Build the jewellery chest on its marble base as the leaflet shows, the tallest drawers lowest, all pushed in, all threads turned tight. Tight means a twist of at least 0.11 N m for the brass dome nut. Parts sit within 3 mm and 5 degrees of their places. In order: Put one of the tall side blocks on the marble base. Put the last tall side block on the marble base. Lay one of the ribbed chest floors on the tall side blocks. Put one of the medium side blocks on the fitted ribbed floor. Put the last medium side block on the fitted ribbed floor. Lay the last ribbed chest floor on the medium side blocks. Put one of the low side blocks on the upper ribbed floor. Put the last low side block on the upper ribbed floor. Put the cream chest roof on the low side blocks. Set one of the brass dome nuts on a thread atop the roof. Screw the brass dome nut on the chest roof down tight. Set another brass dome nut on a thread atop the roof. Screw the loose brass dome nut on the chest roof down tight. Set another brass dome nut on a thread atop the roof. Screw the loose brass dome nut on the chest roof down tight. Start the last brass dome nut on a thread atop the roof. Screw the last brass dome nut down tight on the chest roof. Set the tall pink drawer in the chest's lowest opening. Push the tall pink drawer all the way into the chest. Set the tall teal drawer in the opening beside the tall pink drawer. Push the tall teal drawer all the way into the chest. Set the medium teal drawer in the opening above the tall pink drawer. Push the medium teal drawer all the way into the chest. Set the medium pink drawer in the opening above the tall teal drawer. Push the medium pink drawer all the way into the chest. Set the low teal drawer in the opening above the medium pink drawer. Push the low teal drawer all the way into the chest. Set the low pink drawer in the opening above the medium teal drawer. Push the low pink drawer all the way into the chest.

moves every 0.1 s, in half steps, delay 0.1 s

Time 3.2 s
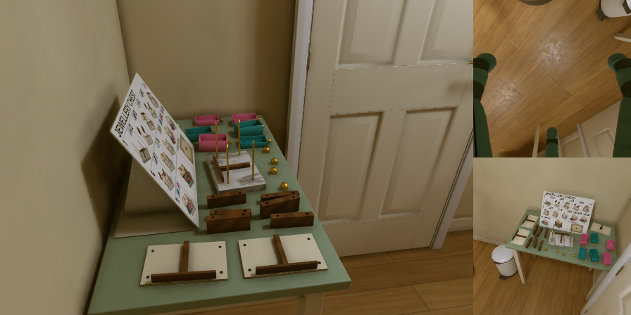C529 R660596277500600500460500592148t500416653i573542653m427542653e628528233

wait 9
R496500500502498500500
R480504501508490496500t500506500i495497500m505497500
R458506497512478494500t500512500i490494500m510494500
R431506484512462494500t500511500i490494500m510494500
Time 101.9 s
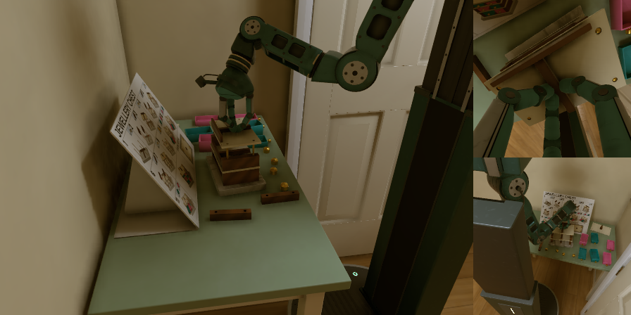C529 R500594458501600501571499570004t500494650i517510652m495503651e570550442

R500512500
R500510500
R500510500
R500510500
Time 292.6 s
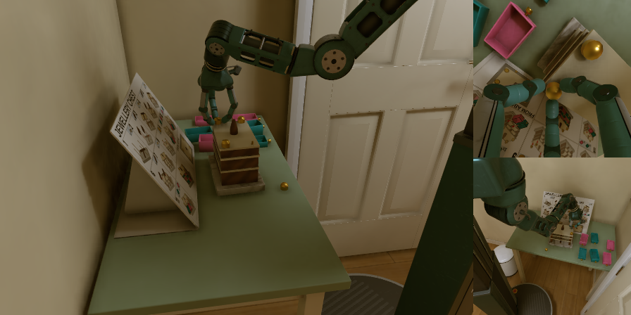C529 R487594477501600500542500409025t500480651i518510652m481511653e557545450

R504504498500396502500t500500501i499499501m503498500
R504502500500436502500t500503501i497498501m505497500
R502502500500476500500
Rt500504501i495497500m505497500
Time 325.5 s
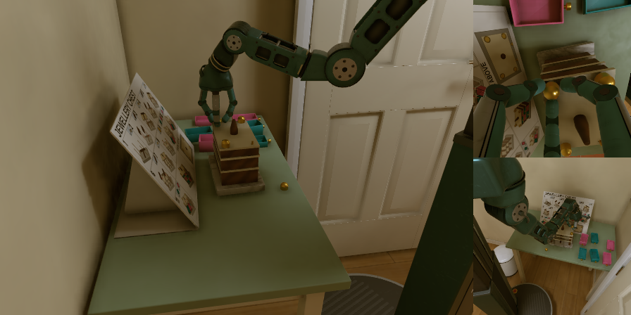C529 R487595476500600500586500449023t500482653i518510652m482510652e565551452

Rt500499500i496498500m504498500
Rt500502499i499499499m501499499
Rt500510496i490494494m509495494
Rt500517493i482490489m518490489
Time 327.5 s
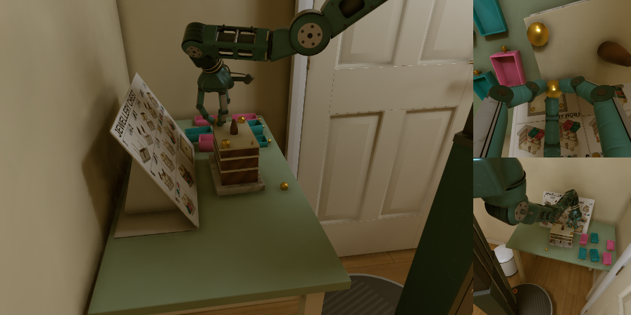C529 R486595477499600501445500417016t500483653i516509652m488507651e542531451

Rt500519490i476487485m519491488
Rt500514493i482490490m515493492
Rt500505498i493496497m505497498
R504498498498492500500t500499500i501500500m499500500
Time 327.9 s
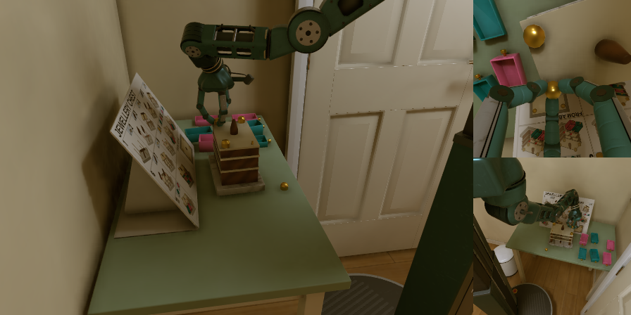C529 R487595476500600500443500418015t500484652i515509652m487507651e542531452

R506496500498454500500t500499500
R506494502498412500500t500498499i501501499m499500499
R504496502500390500500t500498499i501501499m499500499
R500498500500386502500t500497500i503502500m499500499
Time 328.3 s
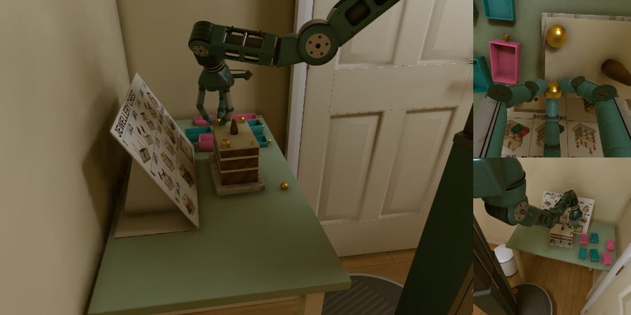C529 R487594477500600499481499402021t500482652i517510652m483510652e547537450

R498500498500386502500i502501500
R498502500500386502500m500500499
R500502500500386502500
R500504498500394502500
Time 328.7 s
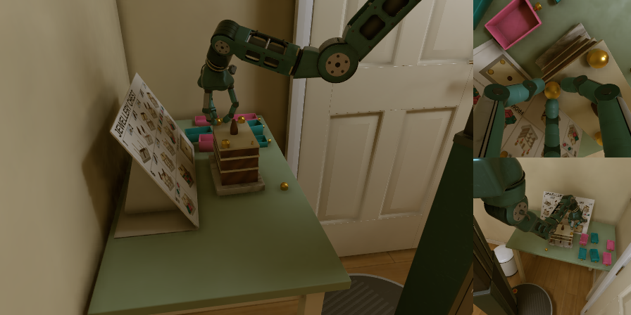C529 R487595476501600499559499419025t500480652i519511652m483510651e559547450

R500504498500434502500
R500504498500476502500t500502501i499499501m499500502
R500502498t500504501i497498501m501499502
Rt500505500m502499501
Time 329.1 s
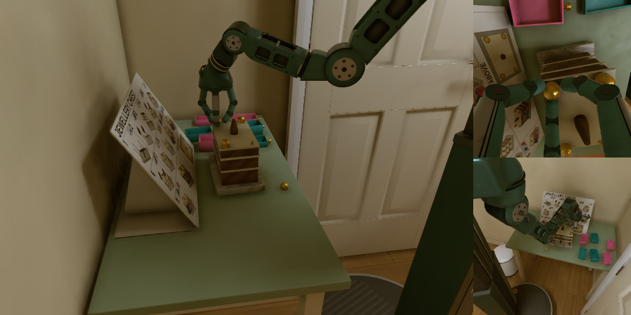C529 R487595476500600500586500449024t500481653i519511652m482510652e565551452

Rt500500499i495497500m504498500
Rt500499499i495497500m505497500
Rt500502499i499499499m501500499
Rt500509497i492495495m508495495
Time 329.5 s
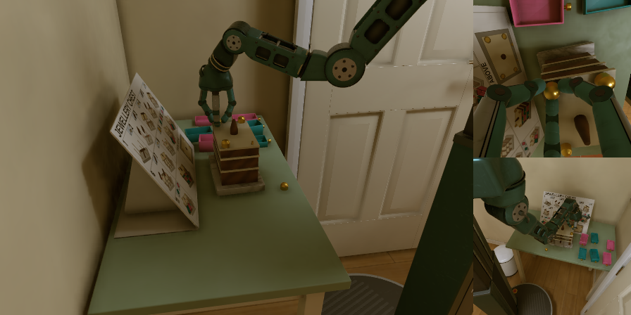C529 R487595476500600500586500449019t500481653i515509653m485509653e565551452

Rt500510497i491495495m509495495
Rt500509496i490494495m510494495
Rt500509496i489494494m511494494
R500500500500506500500t500510496i488493494m512494494
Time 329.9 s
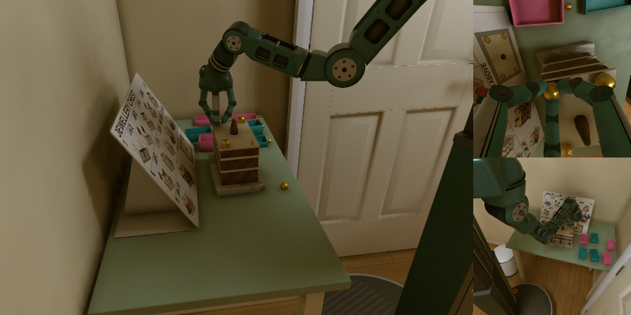C529 R487595476500600500586500449017t500484652i514508652m485508652e565551452

R500500500500534500500t500511495i487493493m513493493
R498500502500564500500i486492492m514493492
R500500502500578500500t500513494i485492492m514492492
R500500500500576500500i484491491m515492492
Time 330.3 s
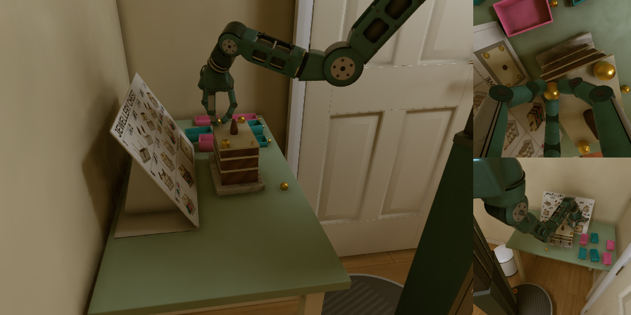C529 R487595476500600499566500425016t500484652i514508652m486508652e563550451

R500500500500550500500t500514493i483491491m516491491
Rt500515492i483491490m517491490
Rt500516492i482490489m518490489
Rt500517491i481490488m519490488
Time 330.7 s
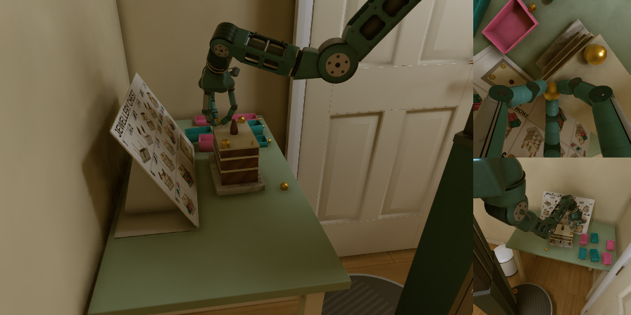C529 R487595476500600500542500409015t500484652i513508652m486508652e559547449

Rt500518491i480489488m520489488
Rt500519490i479489487m521489487
Ri478489486m522488486
R498498502
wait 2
R498498502500522500500t500520489i478489486m522489486
R498498502500542500500i478489486m522489486
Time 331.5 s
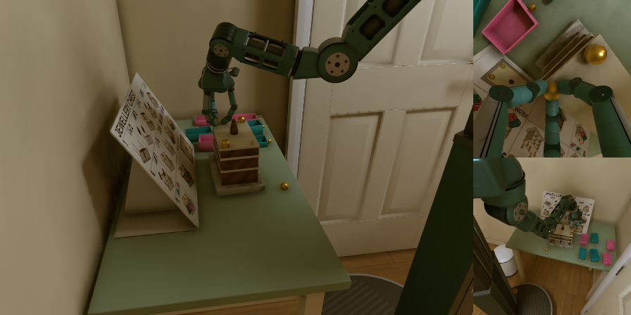C529 R487596476500600499541499409015t500484652i513508651m486508652e559547450

R498498502500550500500i478489486m522489486
R498498502500546500500i478489486m522489486
R500498502502530500500i478489486m522489486
Ri478489486m522489486
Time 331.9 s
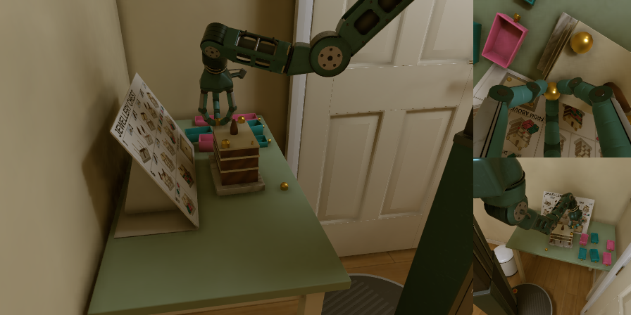C529 R487596476500600499510499400015t500484652i514508652m486508652e554544449

R500498500500504500500i478489486m522489486
Ri478489486m523489486
Rt500515492i483492490m517492490
Rt500505497i494497497m506497497
Rt500499500i501500500m499500500
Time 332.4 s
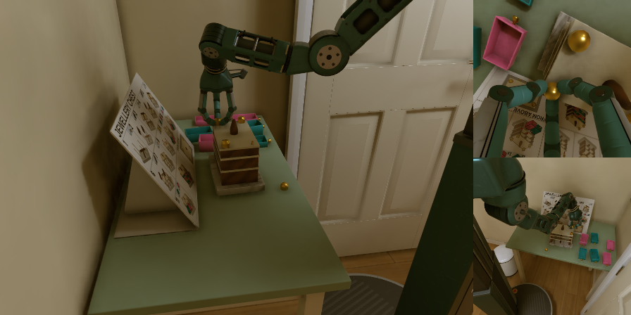C529 R487595476500600500508500400015t500484652i514508652m486508652e553543449

Rt500499500
Rt500498500i501501500m499501500
Rt500498500i501501500m498501500
Rt500495500i503502500m496502500
Ri504502500m496502500
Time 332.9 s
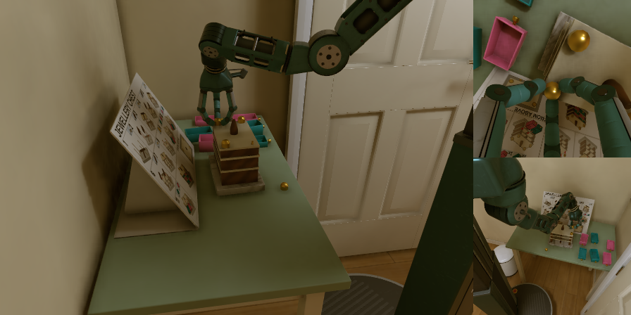C529 R487595476500600500507500400022t500481652i517510652m483510652e553543449

hold
hold
R500500500500498500500i499500500m501500500
R500498500500484500500t500501500i499500500
